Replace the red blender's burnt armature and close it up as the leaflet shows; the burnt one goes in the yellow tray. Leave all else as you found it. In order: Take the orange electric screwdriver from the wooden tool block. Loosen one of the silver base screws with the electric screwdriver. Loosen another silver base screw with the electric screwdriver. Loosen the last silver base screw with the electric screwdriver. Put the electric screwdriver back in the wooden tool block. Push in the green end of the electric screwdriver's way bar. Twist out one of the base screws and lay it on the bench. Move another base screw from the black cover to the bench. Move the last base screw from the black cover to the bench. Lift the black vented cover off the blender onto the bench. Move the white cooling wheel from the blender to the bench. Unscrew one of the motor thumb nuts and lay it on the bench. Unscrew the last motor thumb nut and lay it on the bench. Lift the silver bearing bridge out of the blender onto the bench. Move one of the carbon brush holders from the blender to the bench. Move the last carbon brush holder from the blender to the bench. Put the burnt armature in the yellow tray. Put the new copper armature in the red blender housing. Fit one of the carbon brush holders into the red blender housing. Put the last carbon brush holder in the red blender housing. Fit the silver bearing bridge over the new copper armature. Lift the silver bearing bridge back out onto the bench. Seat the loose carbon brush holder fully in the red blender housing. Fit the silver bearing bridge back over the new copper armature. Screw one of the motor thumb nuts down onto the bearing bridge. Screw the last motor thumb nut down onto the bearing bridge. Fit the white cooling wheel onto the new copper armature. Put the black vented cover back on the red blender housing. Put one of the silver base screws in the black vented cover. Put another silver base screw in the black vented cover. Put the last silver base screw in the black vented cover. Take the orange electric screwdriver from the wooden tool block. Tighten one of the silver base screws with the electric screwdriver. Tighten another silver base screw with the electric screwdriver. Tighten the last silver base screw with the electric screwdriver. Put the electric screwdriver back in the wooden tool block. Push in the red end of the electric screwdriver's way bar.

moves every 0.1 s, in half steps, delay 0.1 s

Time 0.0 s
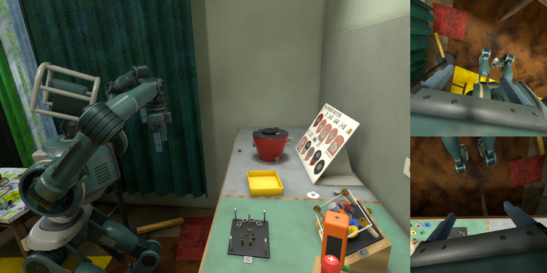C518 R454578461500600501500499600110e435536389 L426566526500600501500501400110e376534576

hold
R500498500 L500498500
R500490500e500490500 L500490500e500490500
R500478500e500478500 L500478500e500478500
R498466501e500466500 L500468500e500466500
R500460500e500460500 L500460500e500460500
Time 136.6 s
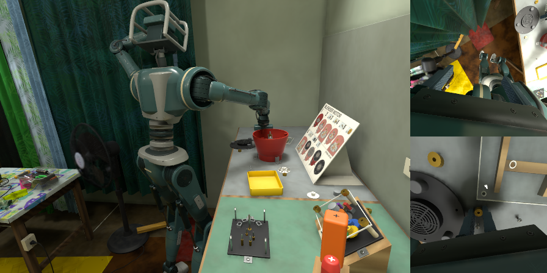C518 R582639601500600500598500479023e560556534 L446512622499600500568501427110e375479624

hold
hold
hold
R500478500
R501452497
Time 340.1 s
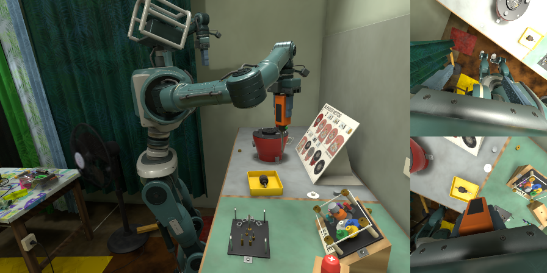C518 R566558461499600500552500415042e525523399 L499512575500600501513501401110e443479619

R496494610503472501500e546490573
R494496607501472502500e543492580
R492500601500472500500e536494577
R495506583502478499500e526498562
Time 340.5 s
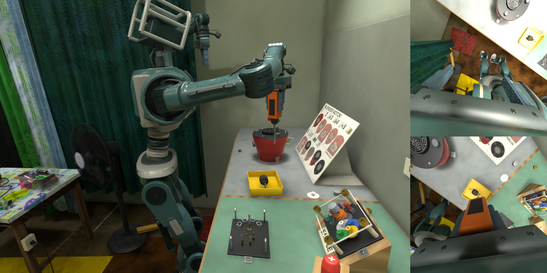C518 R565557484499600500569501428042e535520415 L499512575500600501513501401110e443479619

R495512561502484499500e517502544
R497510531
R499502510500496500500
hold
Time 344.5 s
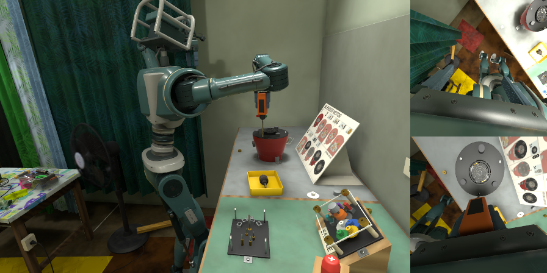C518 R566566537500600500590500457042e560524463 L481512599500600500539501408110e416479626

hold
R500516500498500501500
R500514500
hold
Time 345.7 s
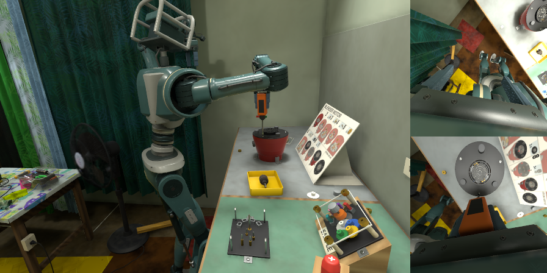C518 R566566537500600500590500457042e560524463 L481512599500600500539501408110e416479626

hold
hold
hold
R499514498
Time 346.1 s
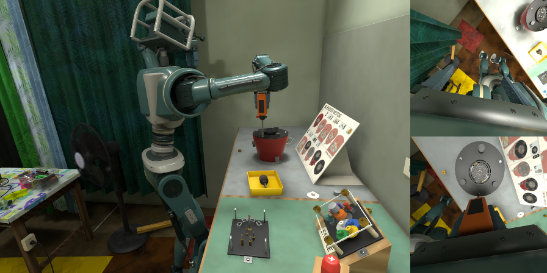C518 R566567537500600500590500457042e560524463 L481512599500600500539501408110e416479626

hold
hold
R502514499
hold
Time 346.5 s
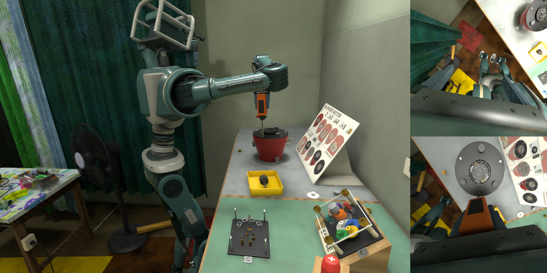C518 R566567537501600500590500457042e560524463 L481512599500600500539501408110e416479626

hold
hold
hold
R500514500
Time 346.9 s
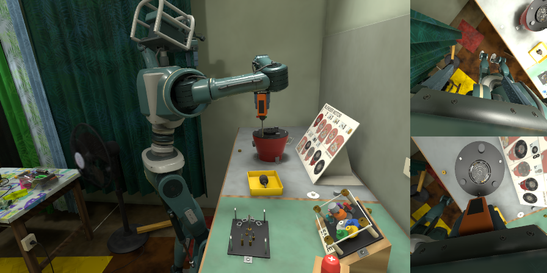C518 R566567537500600500590500457042e560524463 L481512599500600500539501408110e416479626

hold
hold
hold
R501514497
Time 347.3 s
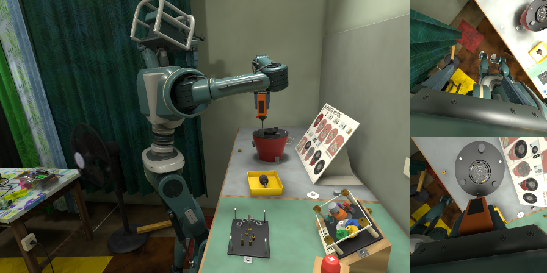C518 R566567537500600500590500457042e560524463 L481512599500600500539501408110e416479626

hold
hold
hold
R500514500
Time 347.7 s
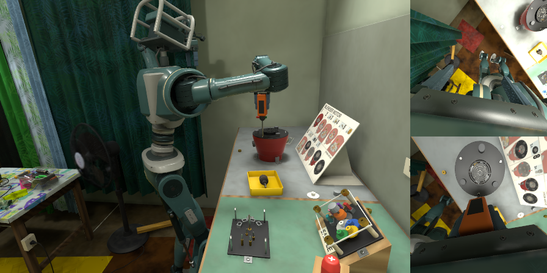C518 R566567537500600501590500457042e560524463 L481512599500600500539501408110e416479626

hold
hold
hold
hold
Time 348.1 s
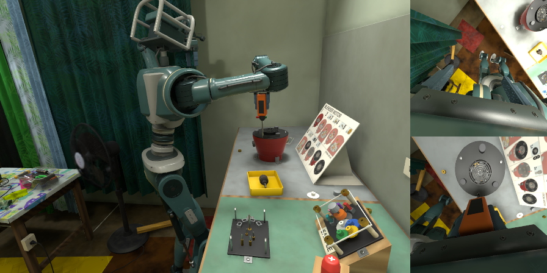C518 R566567537501600500591499459042e560524463 L481512599500600500539501408110e416479626

hold
hold
hold
hold
R501492497499498503500
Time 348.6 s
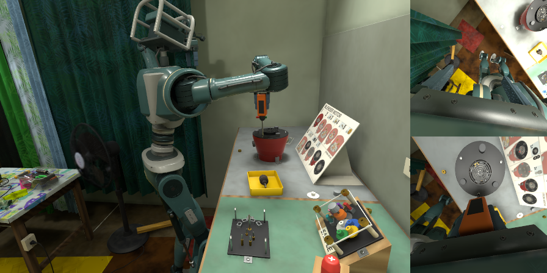C518 R566567537501600500591499458042e560524463 L481512599500600500539501408110e416479626

R501476497498494501500
R501472497498494501500
hold
R498496501
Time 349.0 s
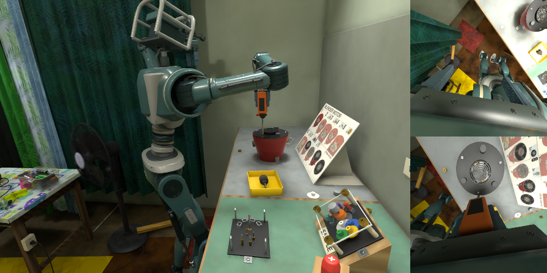C518 R566564537500600500592500461042e560523464 L482512599500600500538501408110e416479626

hold
hold
hold
R506480527500502500500
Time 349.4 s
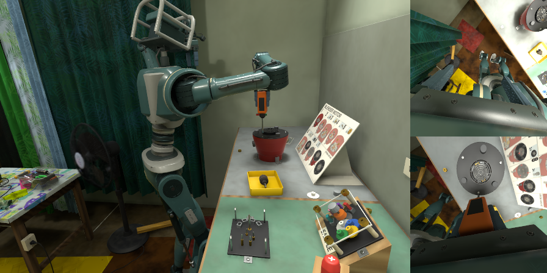C518 R566564537500600500592500462042e560523464 L482512599500600500539501408110e416479626

R513466559
R516470585500504500500
R519484598
R521498601499504498500
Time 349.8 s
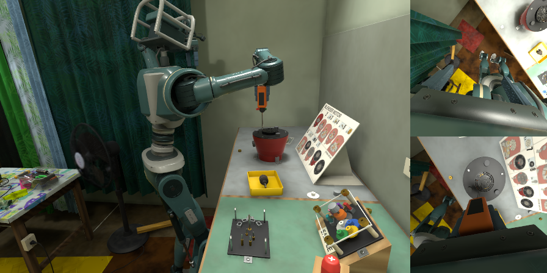C518 R569559550499600499591500460042e560520475 L482512599500600500539501408110e416479626

R520506599501504497500
R514520579502504499500
R510528556
R508522526
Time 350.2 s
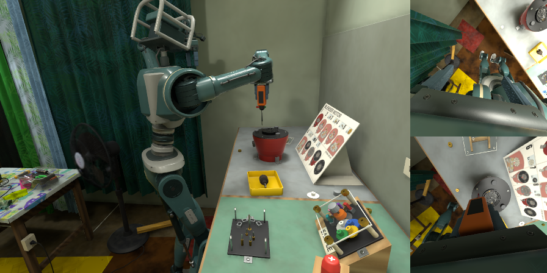C518 R572562568500600499590500457042e555519496 L482512599500600500539501408110e416479626

R503508508
hold
hold
R500500500
R500508500
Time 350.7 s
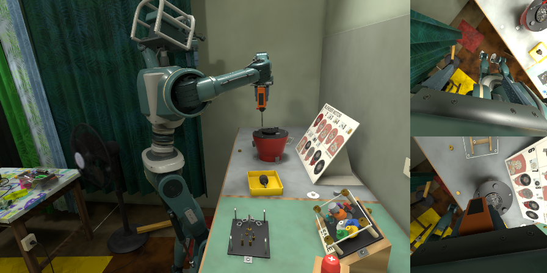C518 R573564570500600499590500457042e554521499 L482512599500600500539501408110e416479626

R500518500
R500520500
R500516500
R500516500
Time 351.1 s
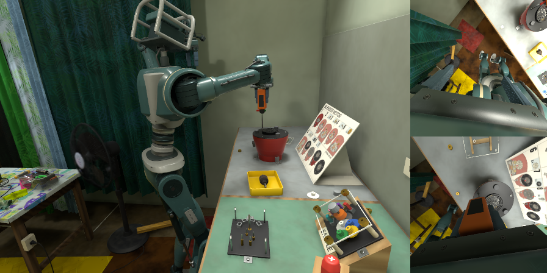C518 R573566570500600500590500457042e554522499 L482512599500600500539501408110e416479626

hold
hold
hold
hold
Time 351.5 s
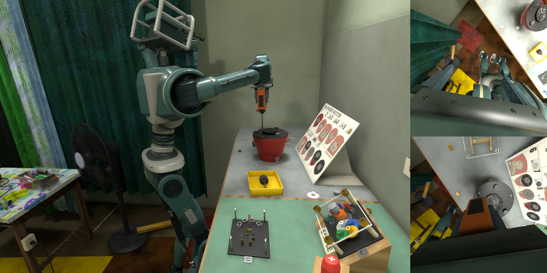C518 R573566570500600500590500457042e554522499 L481512599500600501539501408110e416479626

hold
hold
hold
hold
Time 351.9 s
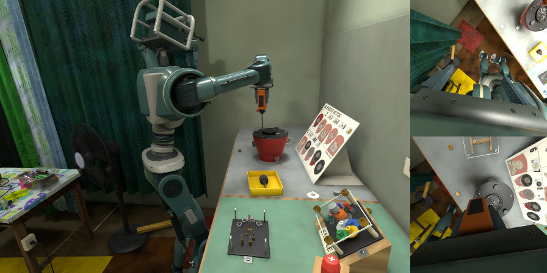C518 R573566570500600500590500457042e554522499 L481512599500600500539501408110e416479626

hold
R500516500
hold
hold
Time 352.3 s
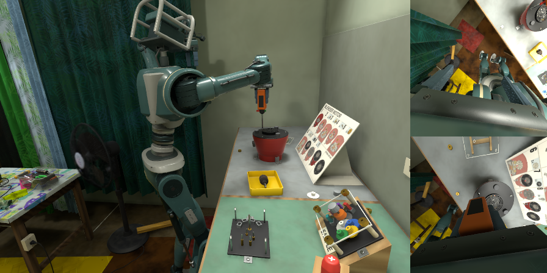C518 R573567570500600500590500457042e554522499 L481512599500600501539501408110e416479626

hold
hold
hold
hold
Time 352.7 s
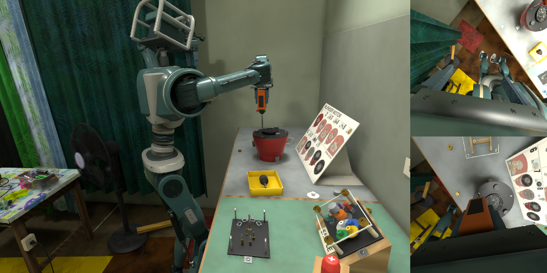C518 R573567570500600500590499457042e554522499 L481512599500600501539501408110e416479626

R502516499
hold
hold
hold
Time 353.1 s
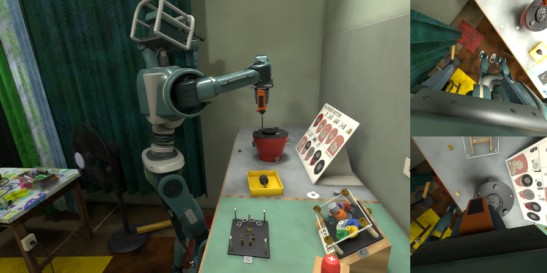C518 R573567570500600500590500457042e555523499 L481512599500600501539501408110e416479626

hold
hold
hold
R500516500
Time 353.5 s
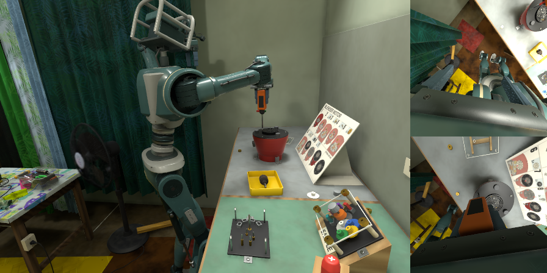C518 R573567570500600500590500457042e555523499 L481512599500600501539501408110e416479626

hold
hold
hold
hold
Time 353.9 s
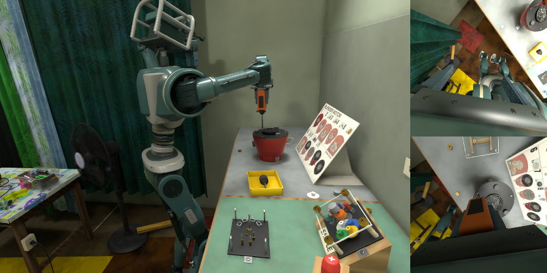C518 R573567570500600500590499457042e555523499 L481512599500600501539501408110e416479626

R500516500498502501500
hold
hold
hold
